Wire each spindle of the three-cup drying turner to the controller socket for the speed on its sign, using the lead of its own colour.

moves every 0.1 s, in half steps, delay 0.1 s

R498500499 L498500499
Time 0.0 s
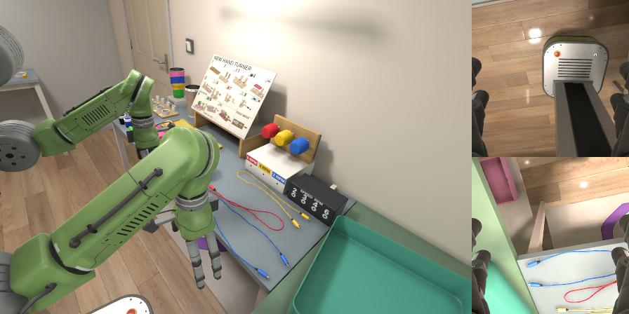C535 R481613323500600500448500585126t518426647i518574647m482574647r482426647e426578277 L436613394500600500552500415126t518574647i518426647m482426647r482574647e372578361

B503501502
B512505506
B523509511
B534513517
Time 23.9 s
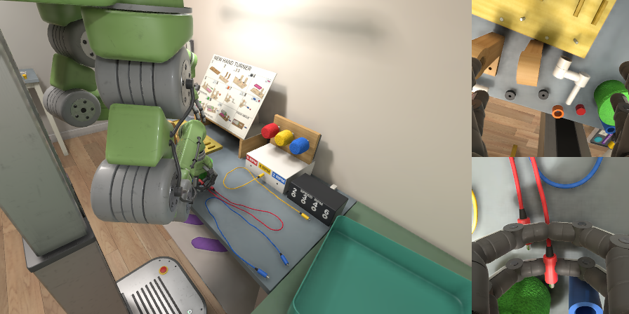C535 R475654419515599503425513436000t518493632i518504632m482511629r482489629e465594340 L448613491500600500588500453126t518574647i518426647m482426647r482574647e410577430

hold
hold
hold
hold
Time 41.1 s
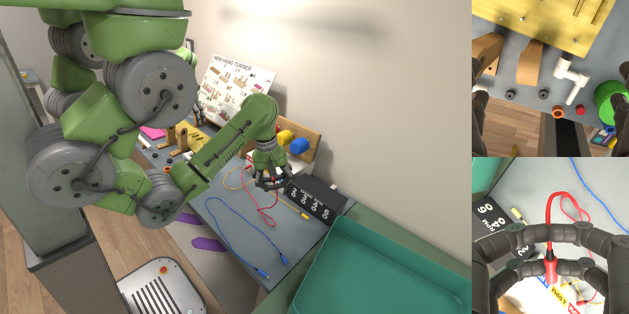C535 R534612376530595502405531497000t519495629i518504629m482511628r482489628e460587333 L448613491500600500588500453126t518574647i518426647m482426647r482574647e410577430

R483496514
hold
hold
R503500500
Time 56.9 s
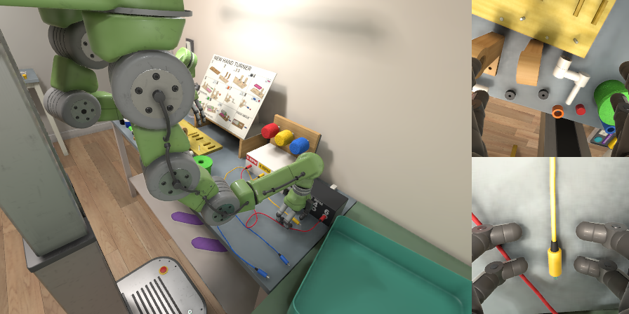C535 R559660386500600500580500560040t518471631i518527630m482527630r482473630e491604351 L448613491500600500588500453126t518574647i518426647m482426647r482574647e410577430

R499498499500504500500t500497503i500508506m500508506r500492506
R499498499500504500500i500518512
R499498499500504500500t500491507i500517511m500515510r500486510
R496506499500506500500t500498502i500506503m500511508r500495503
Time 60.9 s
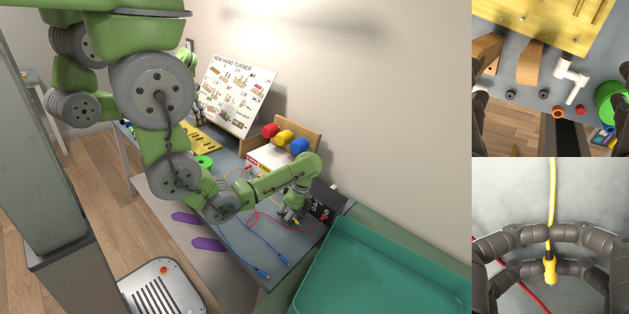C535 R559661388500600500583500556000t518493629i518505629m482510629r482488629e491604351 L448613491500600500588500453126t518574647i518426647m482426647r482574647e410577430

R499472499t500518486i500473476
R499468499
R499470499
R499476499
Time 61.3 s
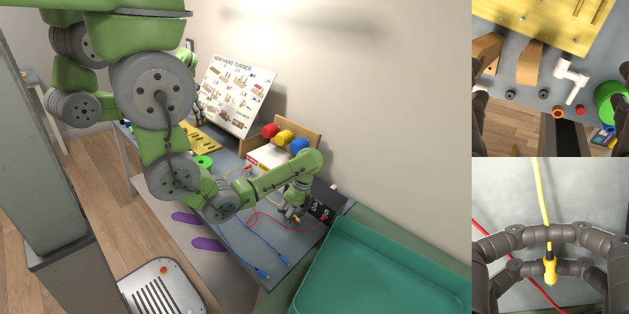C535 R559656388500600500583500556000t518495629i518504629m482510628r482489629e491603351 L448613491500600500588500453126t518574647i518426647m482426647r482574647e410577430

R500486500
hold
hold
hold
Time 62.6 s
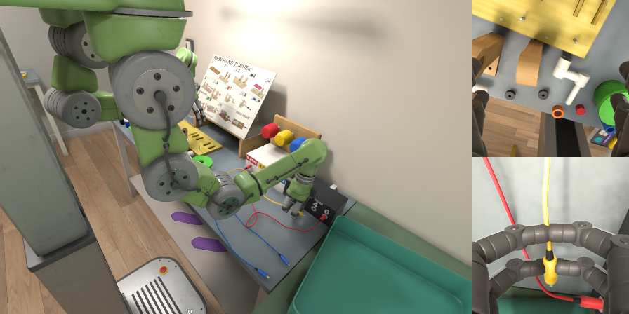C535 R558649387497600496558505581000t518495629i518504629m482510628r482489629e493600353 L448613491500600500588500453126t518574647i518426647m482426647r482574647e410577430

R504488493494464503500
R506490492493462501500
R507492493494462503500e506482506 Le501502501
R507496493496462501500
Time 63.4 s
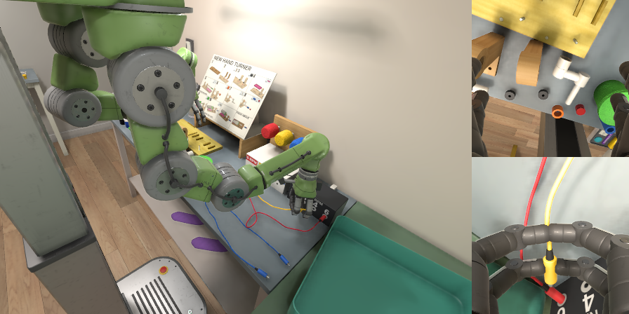C535 R561647384498599486505514599000t518495629i518504629m482510628r482489629e496595355 L448613491500600500588500453126t518574647i518426647m482426647r482574647e410577430

R511502495494464500500
R510504496494462497500
R509506494494462497500
R509506497494462497500
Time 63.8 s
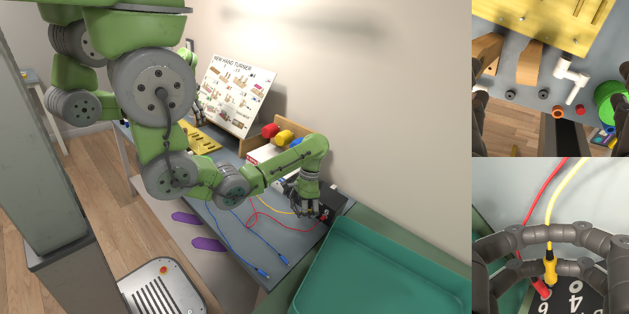C535 R564648383503598482476519595000t518495629i518504629m482510628r482489629e496595355 L448613491500600500588500453126t518574647i518426647m482426647r482574647e410577430

R507508499494462497500
R507508499494464497500
R507508499494464497500
R507508499497466497500
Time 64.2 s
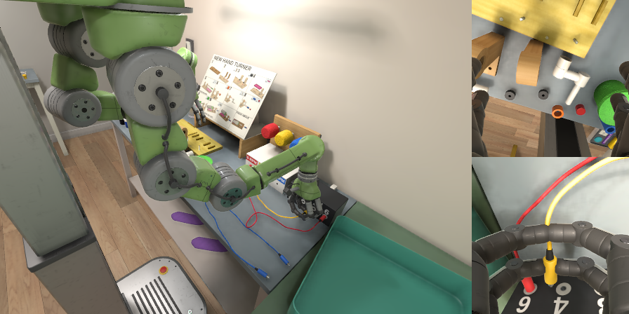C535 R566650382511597479451523584000t518495629i518504629m482510628r482489629e494596355 L448613491500600500588500453126t518574647i518426647m482426647r482574647e410577430

R508514503499476499500
R511518506499488499500
R506512506
R501504501
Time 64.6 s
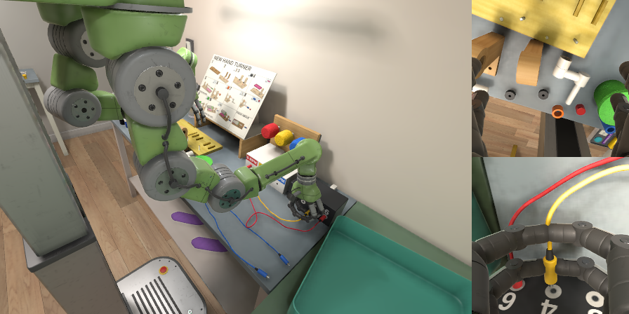C535 R569653383515597480437525573000t518495629i518504629m482510628r482489629e494597355 L448613491500600500588500453126t518574647i518426647m482426647r482574647e410577430

hold
hold
R503498503500498500500
R507498507
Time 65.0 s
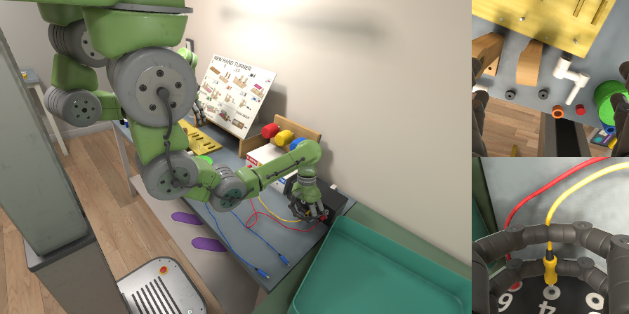C535 R569653383516597480437526573000t518495629i518504629m482510628r482489629e494597355 L448613491500600500588500453126t518574647i518426647m482426647r482574647e410577430

R508498509
R507498507
R508498506
R510496507
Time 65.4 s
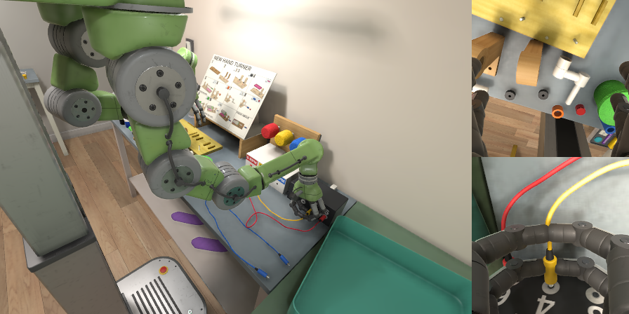C535 R571654385516597480436526572000t518495629i518504629m482510628r482489629e496596357 L448613491500600500588500453126t518574647i518426647m482426647r482574647e410577430

R511496509
R514494512
R515494513
R515494513
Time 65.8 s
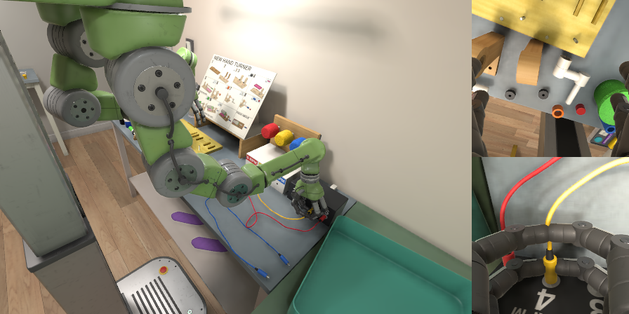C535 R573653387515597480436525572000t518495629i518504629m482510629r482489629e498595358 L448613491500600500588500453126t518574647i518426647m482426647r482574647e410577430

R515492513
hold
R510494507
R503496500
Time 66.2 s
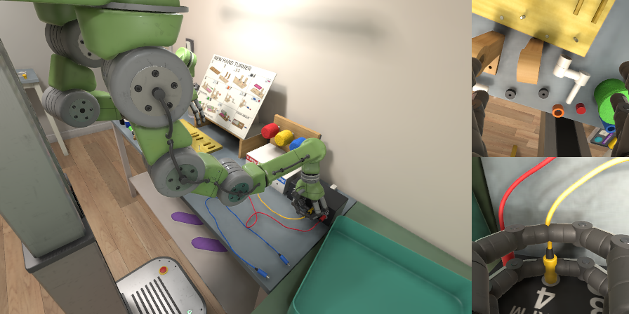C535 R573654387515597480436525573000t518495629i518504629m482510629r482489629e499594359 L448612491500600500588500453126t518574647i518426647m482426647r482574647e411577430

R499498499
R496498496
hold
hold
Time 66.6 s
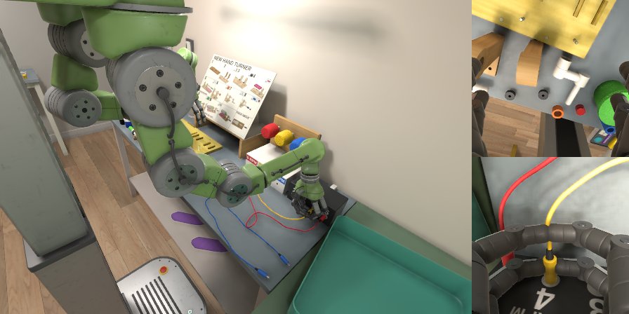C535 R573654387516597480436525572000t518495629i518504629m482510629r482489629e498595358 L449613491500600500588500453126t518574647i518426647m482426647r482574647e411577430

Ri500473476
Rt501511491i500481485m500479486r500522486
Rt500498498i500499496m500494496r500506496
R497500497t500488501i500513501m500507501r500494501
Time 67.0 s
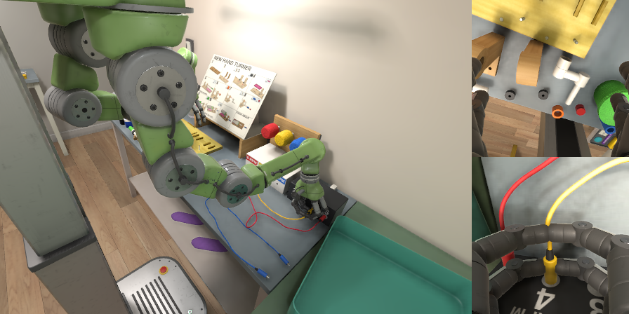C535 R573654387516597480436525572000t518494629i518504629m482510629r482489629e498595358 L448613491500600500588500453126t518574647i518426647m482426647r482574647e410577430

Rt500489501i500514501m500509502r500493501
Rt500490502i500515502m500509502r500493501
R499498499t500496501i500506501m500505501r500496501
Rt500500501i500501500m500501500
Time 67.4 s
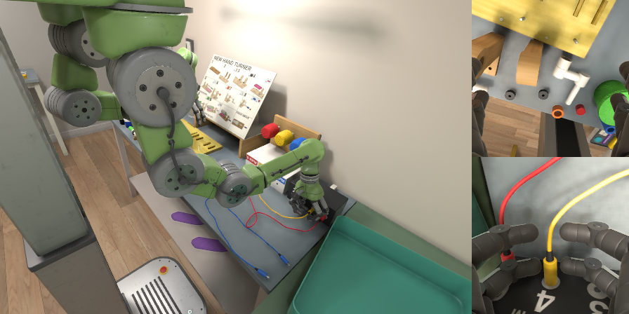C535 R573654386516597480436526572020t518482630i518518630m482518630r482482630e497595357 L448613491500600500588500453126t518574647i518426647m482426647r482574647e410577430

R499494499t500501500m500499500r500501500
R492478494500502500500i500499500r500501500
R482464484500506500500
R466466471504518501500
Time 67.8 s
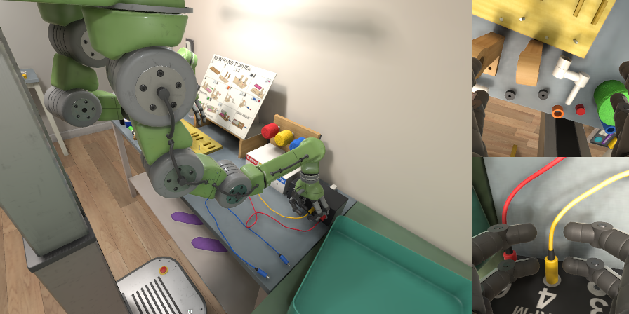C535 R572652386516597480436525573022t518481631i518519630m482519631r482481630e497595357 L449613491500600500588500453126t518574647i518426647m482426647r482574647e410577430

R452478460506530503500
R447488454506536503500
R448494453506538506500
R448496453506538506500
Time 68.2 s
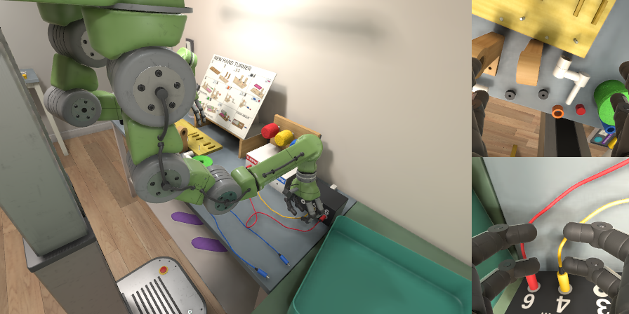C535 R563647378511598481451522584021t518482631i518519630m482519631r482482630e490597352 L448613491500600500588500453126t518574647i518426647m482426647r482574647e410577430

R448498453506538503500
R450500451506538503500
R450500451507536502500
R448500453507536502500
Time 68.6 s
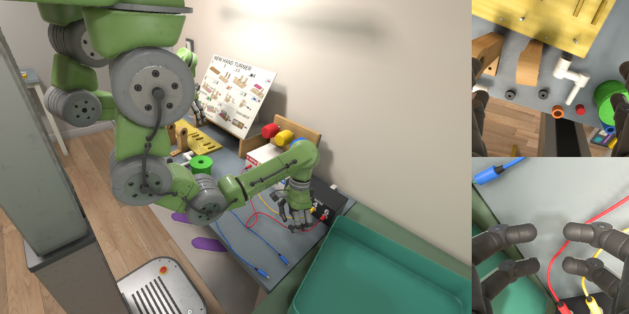C535 R552646368504599484476516596021t518482631i518519630m482519631r482482630e481599345 L448613491500600500588500453126t518574647i518426647m482426647r482574647e410577430

R451500453507538502500
R453500451507538502500
R453502451506536500500
R451504453506536500500
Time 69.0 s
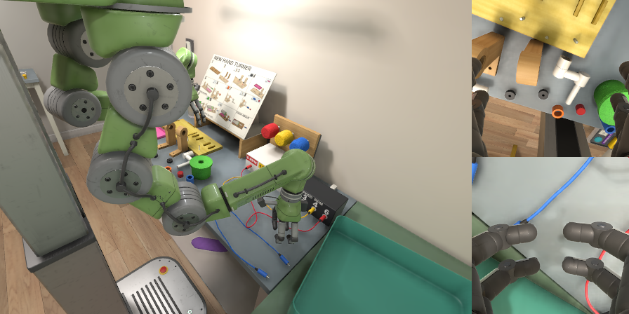C535 R541646358500599490504510599021t518482631i518519630m482519631r482482630e471601339 L448613491500600500588500453126t518574647i518426647m482426647r482574647e410577430

R451504453506536500500
R454508453506536500500
R455510451506538497500
R458518454506536497500
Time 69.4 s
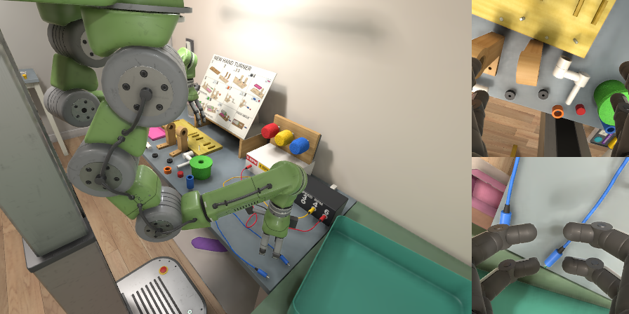C535 R531647348498600495531505595021t518482631i518519630m482519631r482482630e459602336 L448613491500600500588500453126t518574647i518426647m482426647r482574647e410577430

R461524460506532497500
R469524468504526499500
R479520478501520499500
R492510489
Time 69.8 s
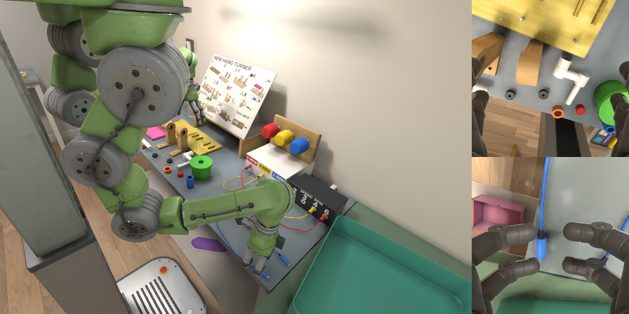C535 R523652339500600500553500585021t518482631i518519630m482519631r482482630e448603336 L448613491500600500588500453126t518574647i518426647m482426647r482574647e411577430

R497504494500504500500
R499500499
hold
hold
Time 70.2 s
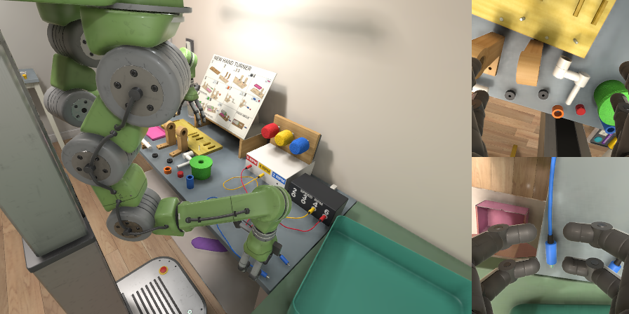C535 R522653338500600500558500582021t518482631i518519630m482519631r482482630e446603337 L448613491500600500588500453126t518574647i518426647m482426647r482574647e411577430

hold
hold
R501500499
hold
R499500499
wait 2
R500510500500504500500
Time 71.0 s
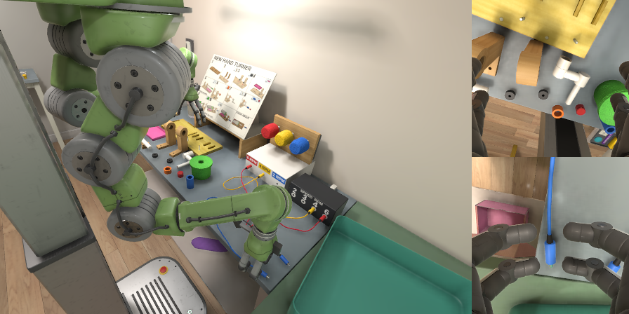C535 R522653338500600500557500582021t518482631i518519630m482519631r482482630e446603337 L448613491500600500588500453126t518574647i518426647m482426647r482574647e411577430

R503522500500508500500
R503526500500512500500
R501528501500512500500
R500524500
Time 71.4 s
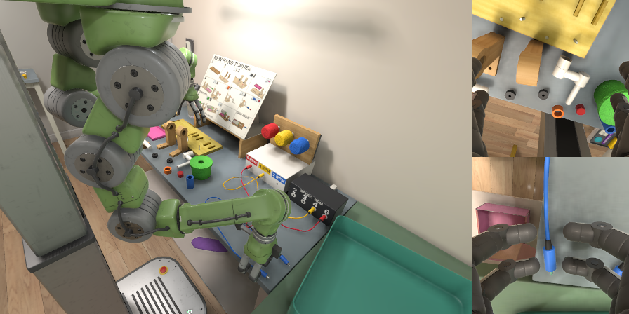C535 R523657338500600500562500579021t518482631i518519630m482519631r482482630e447604336 L448613491500600500588500453126t518574647i518426647m482426647r482574647e411577430

R499516499501502499500
R499508499
hold
hold
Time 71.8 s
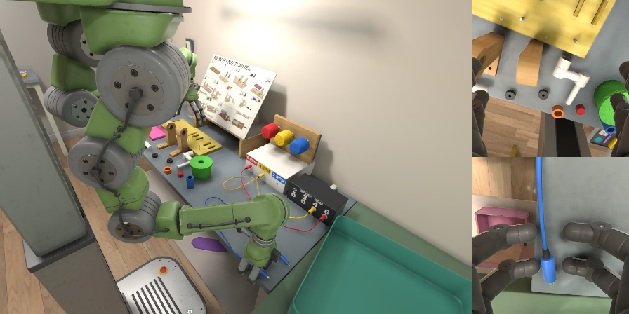C535 R523661339500600500564500577021t518482630i518519630m482518630r482482630e446605336 L448613491500600500588500453126t518574647i518426647m482426647r482574647e411577430

Rt500502501i500498501m500498501r500502501
Rt500504501i500496501m500496501r500504501
Ri500496500m500495500
Rt500503500i500495500m500495500r500505500
Rt500503500i500495500m500495500r500505500
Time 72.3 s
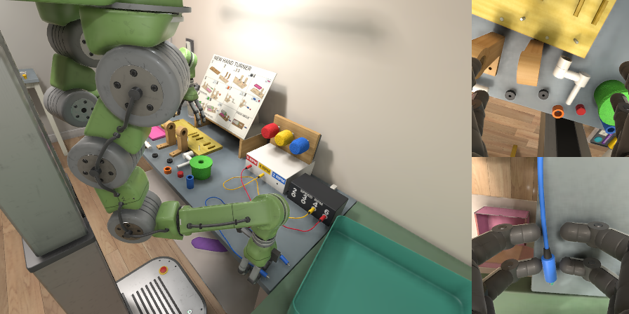C535 R523661339500600500564500577015t518485630i518516630m482515630r482485630e446605336 L448613491500600500588500453126t518574647i518426647m482426647r482574647e411577430

Rm500495500
Rt500503500i500496500m500501500r500499500
Rt500503500i500495500r500499500
Rt500504500
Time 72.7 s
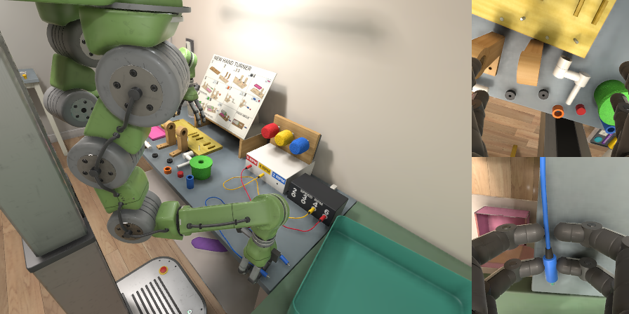C535 R523661339500600500564500577007t518488630i518511630m482512630r482487630e446605336 L448613491500600500588500453126t518574647i518426647m482426647r482574647e411577430

Ri500496501
Rt500503501i500496501
Rt500503501i500495501
Rt500504500i500495500
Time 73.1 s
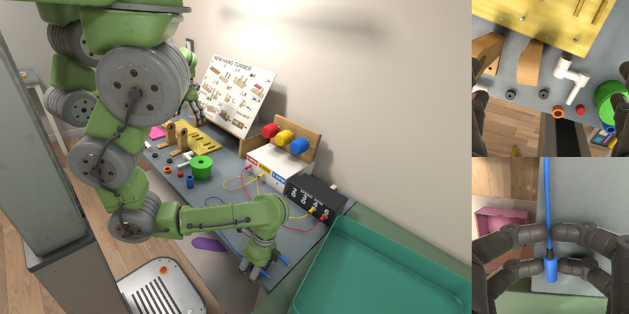C535 R523661339500600501564499577000t518491630i518507630m482514630r482486630e446605336 L448613491500600500588500453126t518574647i518426647m482426647r482574647e411577430

Rt500503498i500494497m500494498r500506498
Rt500511491i500482486m500482489r500518489
Rt500518485i500472476m500473480r500527480
R497502497t500520484i500471474m500472477r500529477
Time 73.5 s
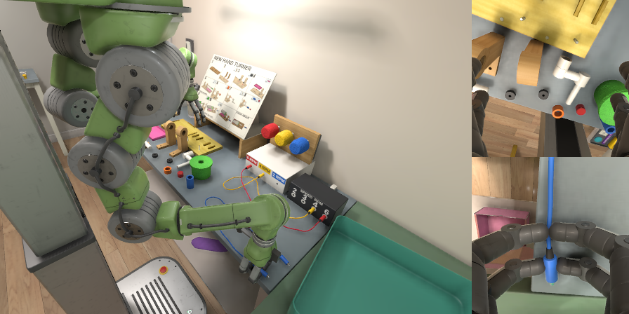C535 R523661339500600501564500577000t518492630i518506630m482512629r482488629e446605336 L448613491500600500588500453126t518574647i518426647m482426647r482574647e411577430

R497494497m500473479r500528478
R499484499t501518486m500473480r500528479
R500472500i500473477
R499468499
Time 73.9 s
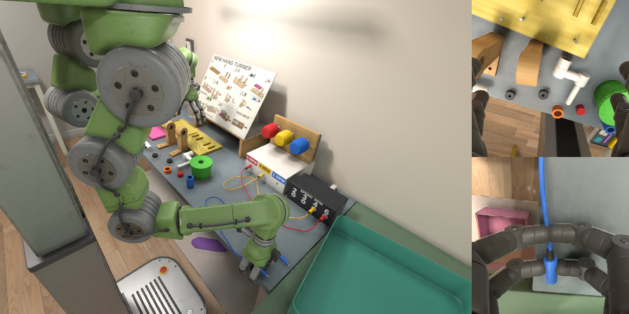C535 R523660339500600501564500577000t518495628i518503628m482511628r482489628e446605336 L448613491500600500588500453126t518574647i518426647m482426647r482574647e411577430

R499472499
R499476499t499518487
hold
R499496499t499518486
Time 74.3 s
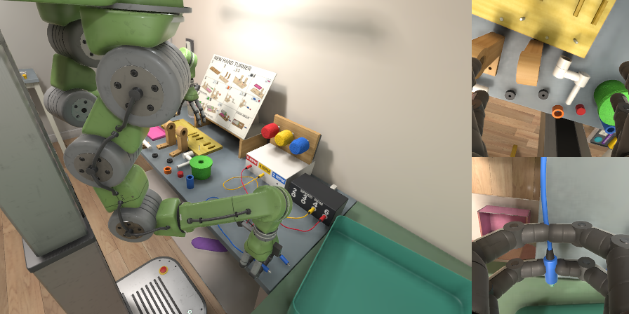C535 R523653339500600500564500577000t519494628i518503628m482511628r482489628e447604336 L448613491500600500588500453126t518574647i518426647m482426647r482574647e411577430

Rm500472479
hold
R500496500
R507484510500492500500
R514472523500480500500
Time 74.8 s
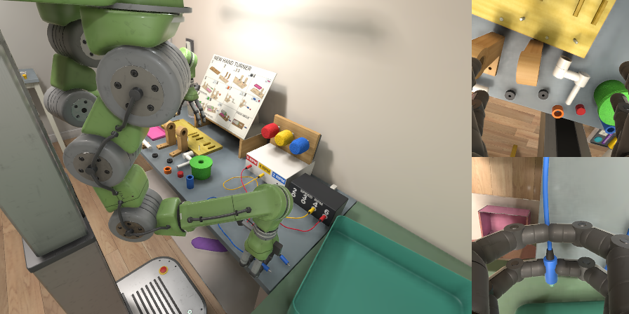C535 R523653339500600500564500577000t519494629i518504629m482511628r482489628e447604336 L448613491500600500588500453126t518574647i518426647m482426647r482574647e411577430

R519464540500472500500
R522464554500466500500
R522472565500462500500
R520484572501462501500
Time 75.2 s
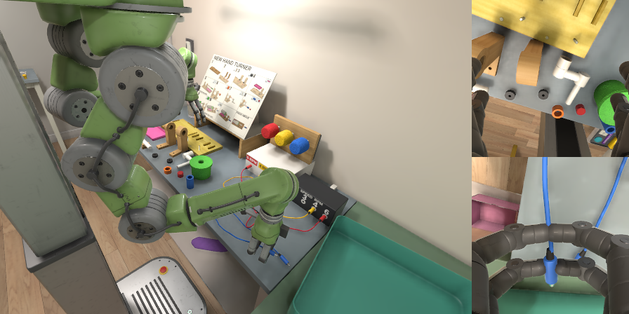C535 R527646347500600500548500588000t519494629i518504629m482511628r482489628e453602335 L448613491500600500588500453126t518574647i518426647m482426647r482574647e411577430

R516492577501462501500
R512496575503462500500
R507498576503462500500
R505498576503462500500i500472475
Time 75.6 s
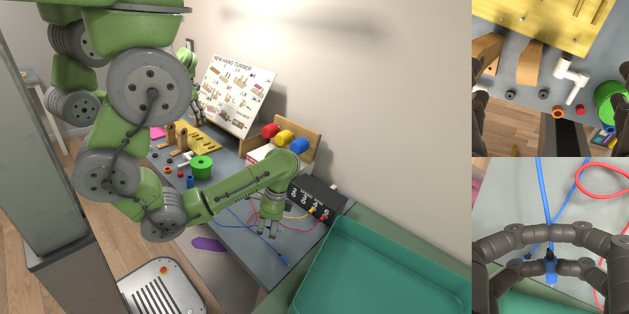C535 R531644364499600500521501598000t518494629i518504629m482511628r482489628e462602336 L449613491500600500588500453126t518574647i518426647m482426647r482574647e411577430

R503498578501462501500
R502500576501462501500
R500500578501462499500
R500500578501462499500
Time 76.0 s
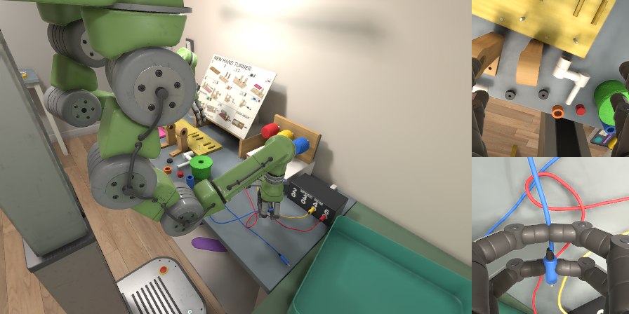C535 R532644381498600499492501600000t518494629i518504629m482511628r482489628e470601341 L448613491500600500588500453126t518574647i518426647m482426647r482574647e410577430

R500502578503462500500
R500504578501462501500
R505506576501462501500
R510510574503462500500
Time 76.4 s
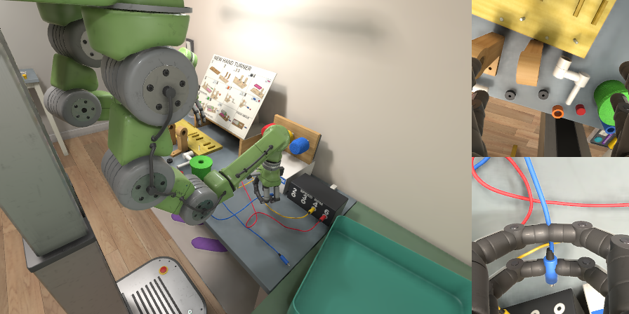C535 R532645398498600499463501593000t518494629i518504629m482511628r482489628e478600349 L448613491500600500588500453126t518574647i518426647m482426647r482574647e410577430

R519520565503464500500
R528530554501466499500
R531534537501476499500
R527530522501488499500
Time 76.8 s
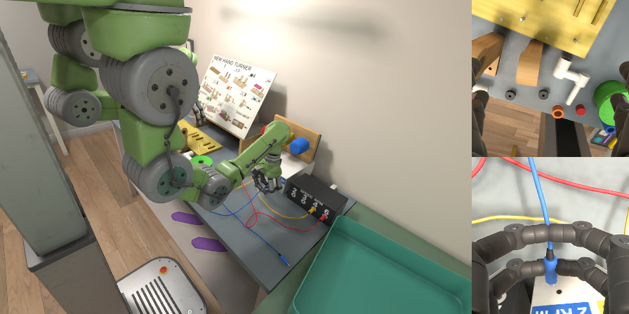C535 R536649413498600498439500579000t518494629i518504629m482511628r482489628e485599359 L448613491500600500588500453126t518574647i518426647m482426647r482574647e410577430

R515518507
hold
R499498496503500500500
hold
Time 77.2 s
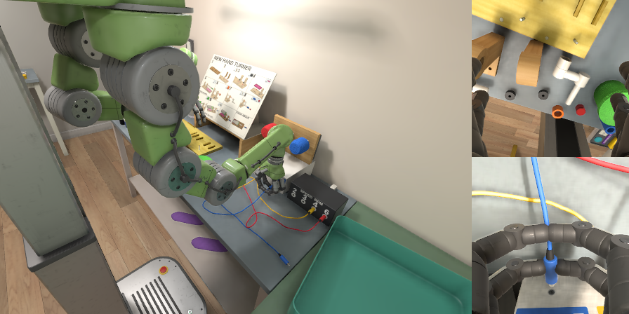C535 R540654417499600498435500576000t518494629i518504629m482511628r482489628e488599361 L448613491500600500588500453126t518574647i518426647m482426647r482574647e410577430

hold
hold
R506500503
R510500507
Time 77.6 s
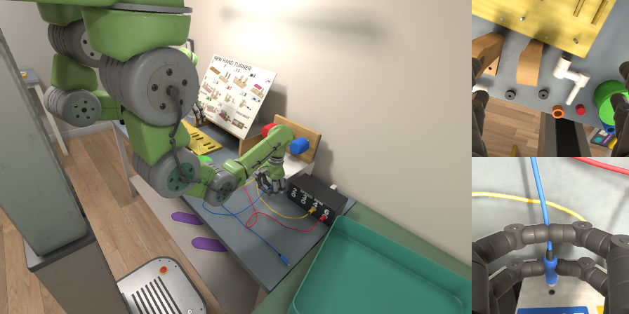C535 R539653416498600499435500576000t518494629i518504629m482511628r482489628e488599361 L448613491500600500588500453126t518574647i518426647m482426647r482574647e410577430

R510498507
R508498506
R510498507
R511496509
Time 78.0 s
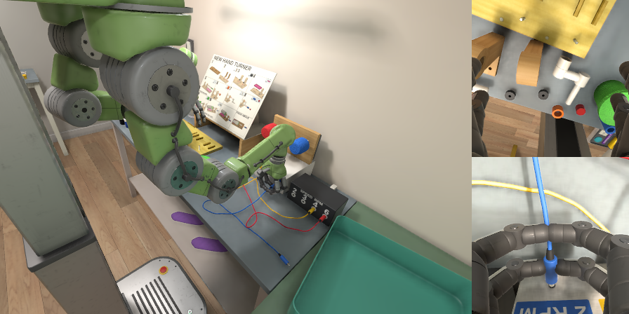C535 R542654418498600499435500576000t518494629i518504629m482511628r482489628e490598363 L448613491500600500588500453126t518574647i518426647m482426647r482574647e410577430

R511496509
R513496510
R515494513
R515494513r500528478
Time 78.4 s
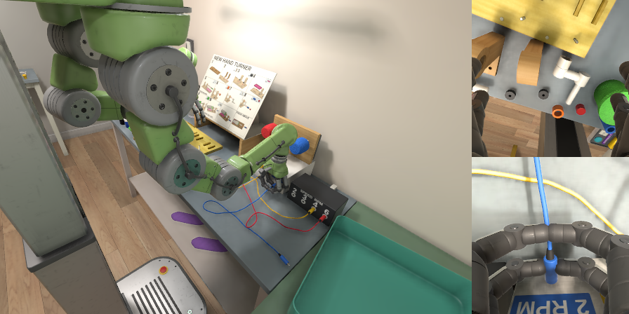C535 R543654420498600499435499576000t518494629i518504629m482511628r482489628e492597365 L448613491500600500588500453126t518574647i518426647m482426647r482574647e410577430

R517492514
hold
R510496507
R504498501
